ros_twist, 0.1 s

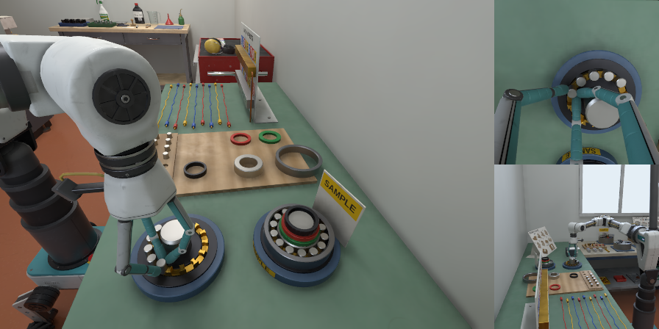R 538 -358 905, 0 0 -100, 39 92 0, 9, tips 0 -21 200, 6 3 200, -5 3 200. Base. Camera 657 -576 1270, 5 80 -60, 100 -4 3

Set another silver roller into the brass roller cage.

twist: {linear: {x: 0.000, y: 0.000, z: 0.000}, angular: {x: 0.00, y: 0.00, z: 0.00}}
gripper: {position: 0.000}
thumb: {thumb_x: 0.000, thumb_y: 0.000, thumb_z: 0.000}
index: {index_x: 0.000, index_y: 0.000, index_z: 0.000}
middle: {middle_x: 0.000, middle_y: 0.000, middle_z: 0.000}
cmd_vel: {linear: {x: 0.000, y: 0.000}, angular: {z: 0.00}}
